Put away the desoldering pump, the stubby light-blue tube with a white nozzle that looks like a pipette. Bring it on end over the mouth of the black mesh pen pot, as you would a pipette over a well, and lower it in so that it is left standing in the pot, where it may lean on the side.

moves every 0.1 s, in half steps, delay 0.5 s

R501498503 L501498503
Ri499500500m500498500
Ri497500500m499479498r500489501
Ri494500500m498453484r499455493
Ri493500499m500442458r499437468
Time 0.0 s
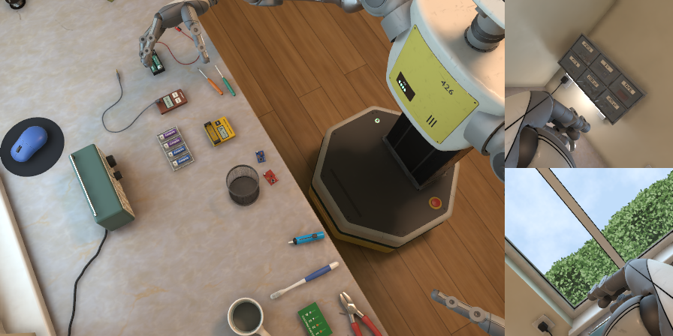C571 R457693379502525403400499497104t509490633i525612635m507613635r489613631e506752476 L569682244406525523522493597104t509510633i525388635m506387635r489387631e663743242

Rm501459454r500447443
Rm502483467r500476450
Rr501495477
Rm500499493r502499493
Rm500500495r501500497
hold
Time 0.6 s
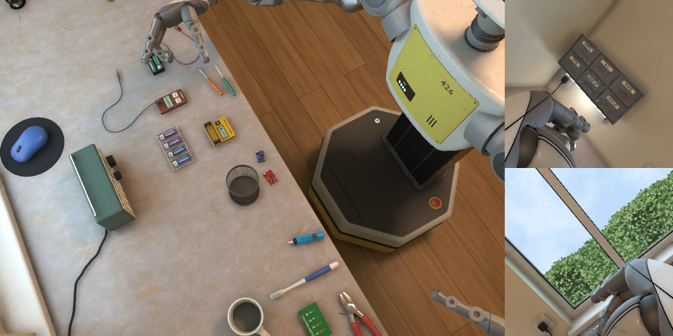C571 R457693379502525403400500497078t509490633i518612634m505555606r488556612e506752476 L569682244406525523522493597104t509510633i525388635m506387635r489387631e663743242

Rm500500499
R502500501t500503501i499495502
R506500494503494503500t501506501i499490502
R514502484506488508500t502509500i500487501
R521506473508480513500t502510500i500488500
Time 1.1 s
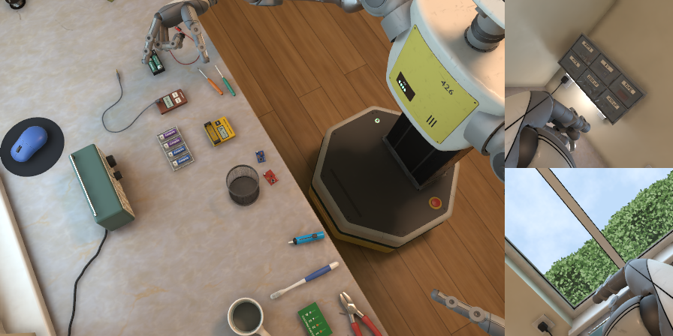C571 R457693379502525403400500498074t509490633i517612634m507547580r489543572e506752476 L569682244406525523522493597104t509510633i525388635m506387635r489387631e663743242

R527512463511474516500t501510500i500491500
R531514456513470517500t502510500i500492500
R533518452513470517500t502510500i500490500
R534522448513470517500t502510500i500490500
R535524446515470518500t502510500i500490500
R536528447515470520500t502510500i500495500
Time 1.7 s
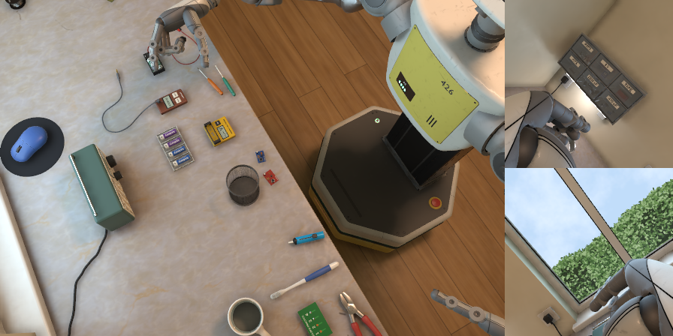C571 R460694375509529405401495489057t510500634i516598636m506547580r489543572e506751476 L569682244406525523522493597104t509510633i525388635m506387635r489387631e663743242

R537530445515470520500t501509500i500494499
R538532443513470517500t499498500
R538534443513470517500t500507499i501485498m500500498r500500498
R538536443513470519500t500499500i500499500m500499500r500500499
R538536443515470520500t501503500i500501500m500500501
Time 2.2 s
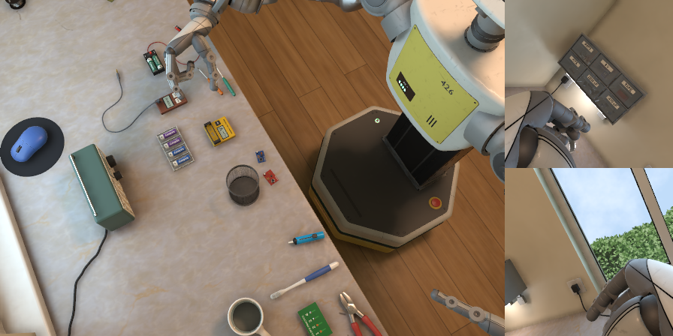C571 R469700362527544414409483462035t513515634i516584636m506547580r489543572e501747474 L569682244406525523522493597104t509510633i525388635m506387635r489387631e663743242

R538538443515470518500t500501501i499505501m500500501r500500501
R540540444515470518500t500502500
R540540444513470519500
R539540445513472519500e481498437
R539542445513472517500
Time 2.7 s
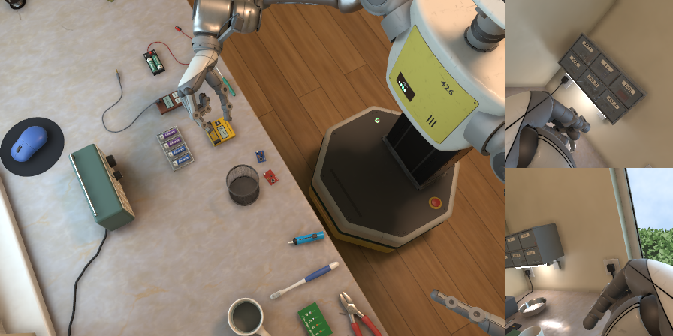C571 R479710348540560430427475437020t514523634i517572634m507547579r489543571e496744466 L569682244406525523522493597104t509510633i525388635m506387635r489387631e663743242

R538544447515470518500
R538542449515470520500
R537542451513470519500
R537542453513472519500
R537542457513472517500
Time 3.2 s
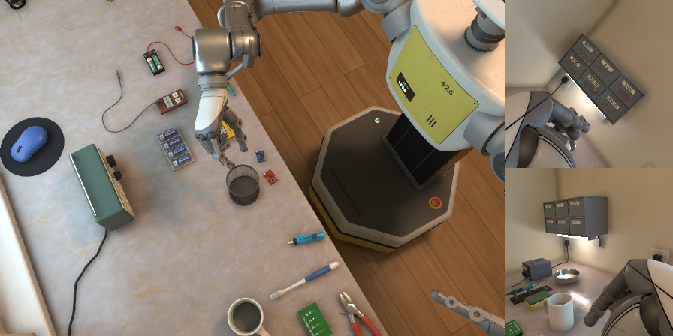C571 R489721333545575451451475417022t514524634i516577636m507547580r489543571e490741452 L569682244406525523522493597104t509510633i525388635m506387635r489387631e663743242

R537542459513470517500
R535542463515470520500
R534540467515470520500 L501498503
R535538470513472519500
R533536475511472516500
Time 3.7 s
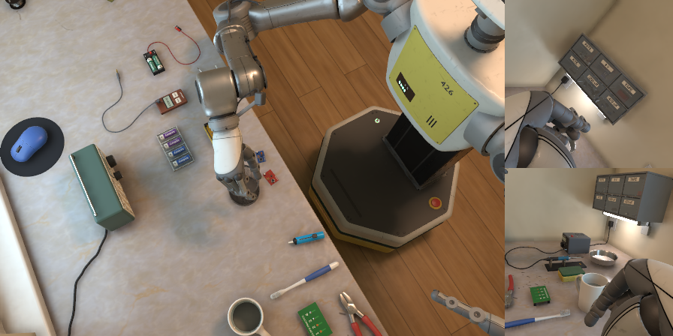C571 R499734320542587474480481404022t514524634i516577636m507547580r489543571e486738435 L569682243406525523522493597104t509510633i525388635m506387635r489387631e663742242

R530532480511474516500
R523528487509484511500
R522524490
R514516496
hold
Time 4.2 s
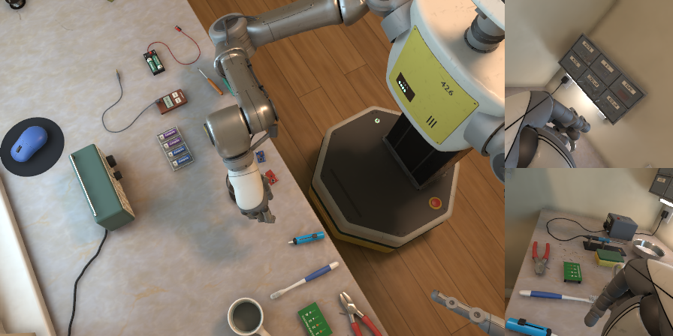C571 R507745311531595496509493401022t514524634i516577636m507547580r489543571e485734419 L569682243406525523522493597104t509510633i525388635m506387635r489387631e663743242

hold
hold
hold
hold
R501496504
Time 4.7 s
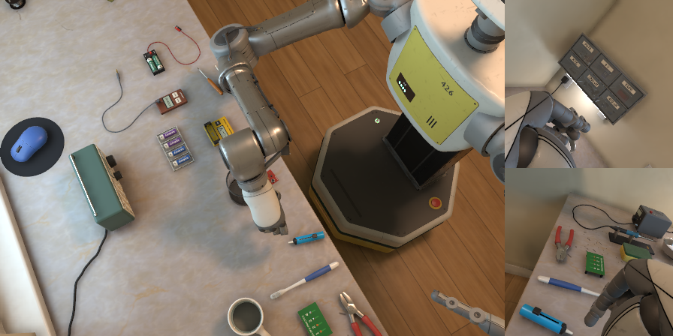C571 R513753307524597505521500402022t514524634i516577636m507547580r489543571e486734411 L569682243406525523522493597104t509510633i525388635m506387635r489387631e663742242

hold
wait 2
R517506499t500502500i500497500
R534516492t500503499i500496499
R555528487500498500500t501514497i502485496m500500498r500500498
R567536482t500501500i500499500m500501500r500501500
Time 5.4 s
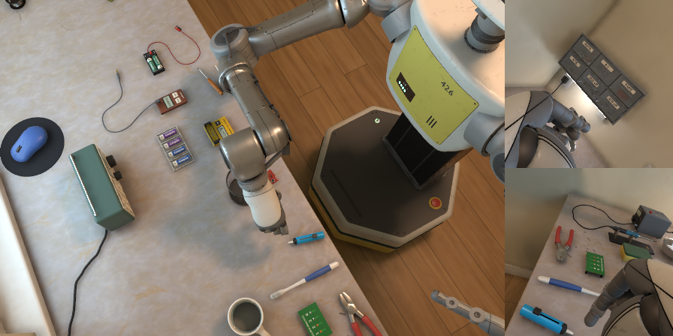C571 R513753307524597505521500402022t514524634i516577636m507547580r489543571e486734411 L569682243406525523522493597104t509510633i525388635m506387635r489387631e663742242

R571542481t500505499i501495499m500500499r500500499
R566544484500498500500t500513497i501487497m500500497r500501497
R554544488t499499500i499501500m500500501r500500501
R543542491t499493502i499508502
R530538493
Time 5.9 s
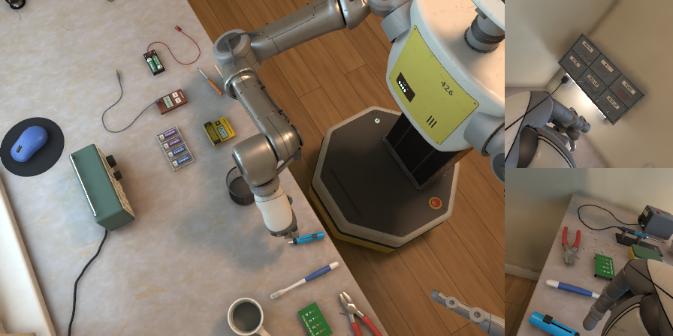C571 R521757305524597505522500402009t516532632i517568633m507547579r489543571e487737409 L569682243406525523522493597104t509510633i525388635m506387635r489387631e663742242

R522534497
R513524500
R506516500i499501500
R504508501
hold
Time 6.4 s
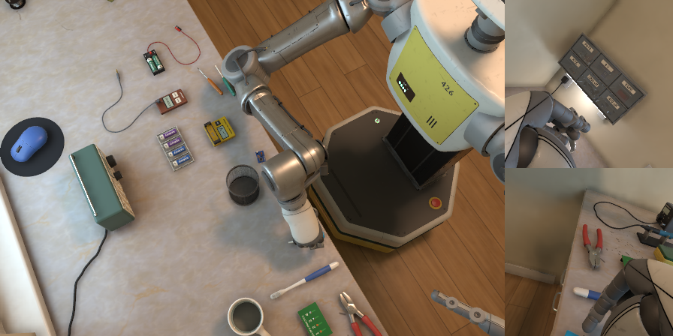C571 R535769301524597506523500403012t515531633i517571635m507547580r489544571e492745403 L569682243406525523522493597104t509510633i525388635m506387635r489387631e663742242

hold
Rt500503500i500497500
R501500503498500499500t501504500i500496500
Ri500496500
Rt501504500i500496500
Rt500504500i500496500
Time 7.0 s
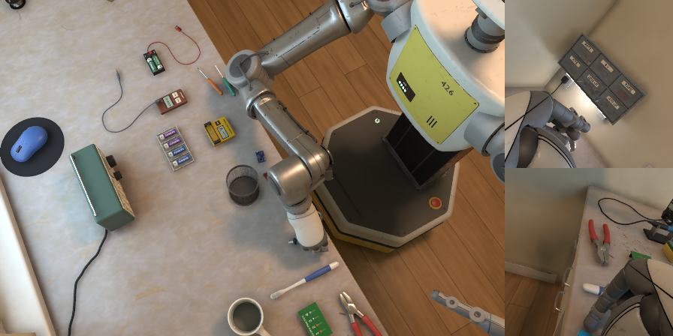C571 R538774300523597506523500403017t515528634i516573635m507547580r489544572e495749403 L569682243406525523522493597104t509510633i525388635m506387635r489387631e663742242

Ri500495500
Rt501504500i501495500
Rt501505500i501495500
R499502502t500502500i500499500
Rt501513496i502488496m500500499r500500498
R499500502t503525491i504477490m500500496r500500497
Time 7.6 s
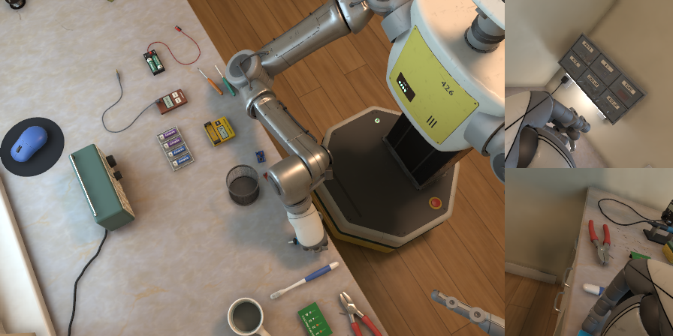C571 R538774300524597505523500403010t515531634i517568635m507547580r489544572e495749403 L569682243406525523522493597104t509510633i525388635m506387635r489387631e663742242

R499484502t502523492r500500497
R501464503t501516495i502484494m500500497r500500497
R501440503t501508498i500492497m500500497r500500497
R501424503t500503499i499497499m500500497r500500497
R499408502i500497499m500500497r500500497
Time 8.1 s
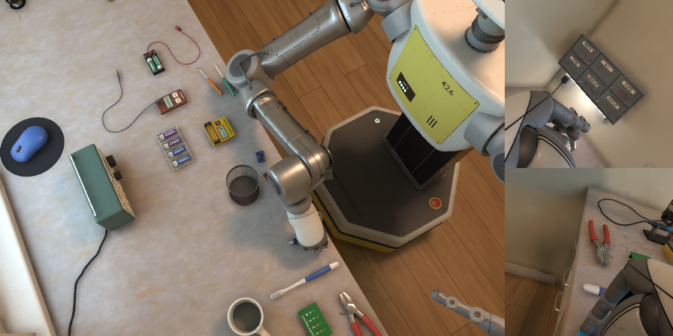C571 R538774300524597505523500403006t516533634i517564636m507547580r489544571e495749403 L569682243406525523522493597104t509510633i525388635m506387635r489387631e663742242

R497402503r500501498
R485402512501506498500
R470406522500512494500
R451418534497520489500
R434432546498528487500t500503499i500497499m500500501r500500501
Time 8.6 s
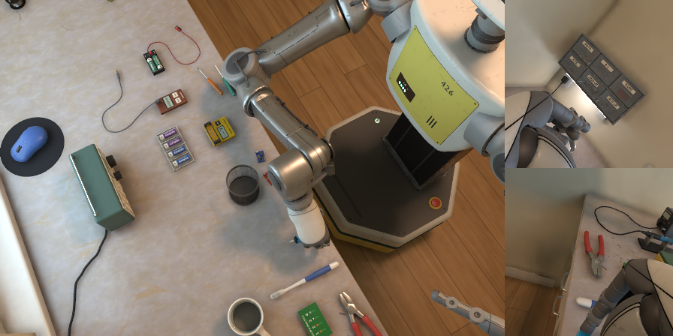C571 R538763300524597505523500403006t516534634i517564635m507547574r489544566e492743401 L569682243406525523522493597104t509510633i525388635m506387635r489387631e663742242

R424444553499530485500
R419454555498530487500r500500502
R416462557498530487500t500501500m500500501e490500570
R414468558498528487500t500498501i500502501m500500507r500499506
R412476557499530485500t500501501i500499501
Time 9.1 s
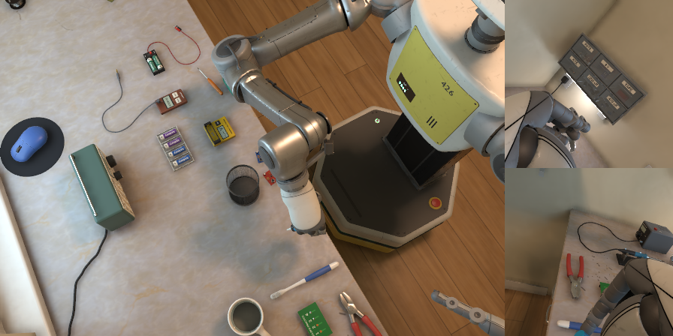C571 R532739304528596502514498401006t516533634i517564635m507548573r489545564e487730403 L569682243406525523522493597104t509510633i525388635m506387635r489387631e663742242

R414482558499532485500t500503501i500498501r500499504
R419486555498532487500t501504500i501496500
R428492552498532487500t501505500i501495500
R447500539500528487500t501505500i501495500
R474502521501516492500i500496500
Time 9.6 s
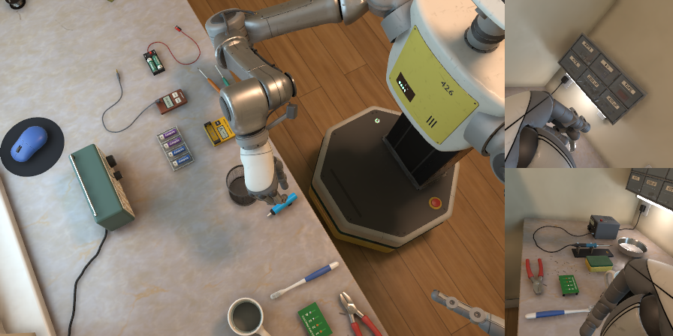C571 R511727317539592491487496401003t516536634i517562635m507547576r489544567e483729422 L569682243406525523522493597104t509510633i525388635m506387635r489387631e663743242

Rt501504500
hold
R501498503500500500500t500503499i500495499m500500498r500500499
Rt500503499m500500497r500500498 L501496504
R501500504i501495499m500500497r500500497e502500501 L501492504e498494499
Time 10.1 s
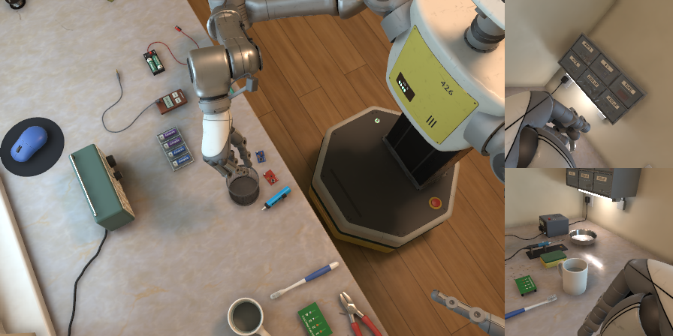C571 R491724330546586477459498409000t517541634i518558636m507547580r489543571e483730439 L569682244406525523522493597104t509510633i525388635m506387635r489387631e663743242

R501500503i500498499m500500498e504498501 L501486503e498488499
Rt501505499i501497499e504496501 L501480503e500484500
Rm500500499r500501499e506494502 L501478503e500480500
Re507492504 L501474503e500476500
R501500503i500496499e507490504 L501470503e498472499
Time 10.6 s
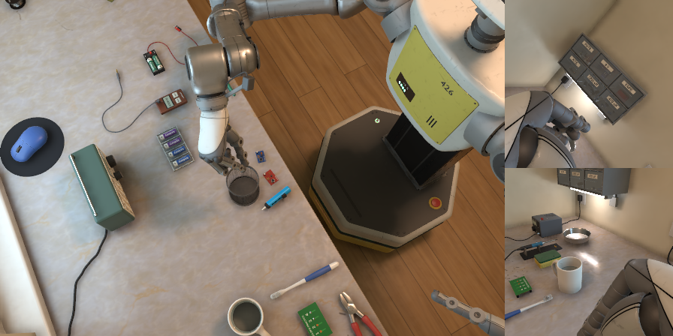C571 R490725330547585477457499410000t517542635i518555635m507547579r489543570e484730440 L569682243406525523522493597104t509510633i525388635m506387635r489387631e663743242

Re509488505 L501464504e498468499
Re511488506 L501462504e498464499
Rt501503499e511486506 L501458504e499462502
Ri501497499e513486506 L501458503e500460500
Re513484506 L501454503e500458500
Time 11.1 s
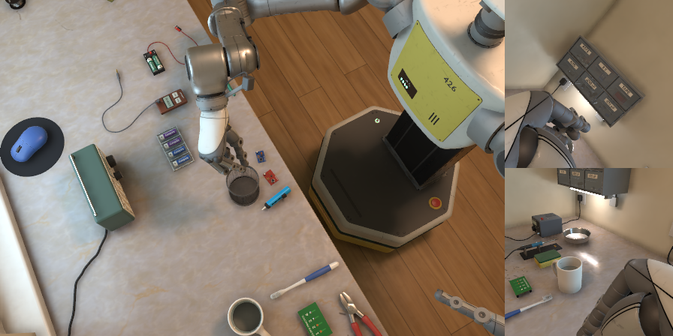C571 R490725330547585477457499410000t517543635i518556636m507548576r489544568e485729441 L569677243406525523522493597104t509510633i525388635m506387635r489387631e663738242

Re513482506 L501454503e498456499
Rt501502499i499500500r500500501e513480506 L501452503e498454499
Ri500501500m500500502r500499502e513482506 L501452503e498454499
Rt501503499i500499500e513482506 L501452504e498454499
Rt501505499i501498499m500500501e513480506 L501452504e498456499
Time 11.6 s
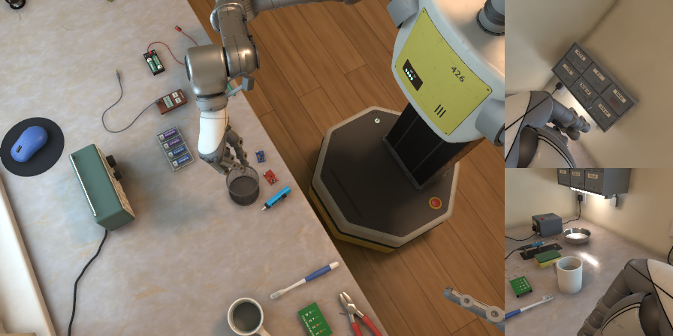C571 R490725330547585477457499410000t517543635i518555636m507548576r489544567e487725443 L569667243406525523522493597104t509510633i525388635m506387635r489387631e663728242

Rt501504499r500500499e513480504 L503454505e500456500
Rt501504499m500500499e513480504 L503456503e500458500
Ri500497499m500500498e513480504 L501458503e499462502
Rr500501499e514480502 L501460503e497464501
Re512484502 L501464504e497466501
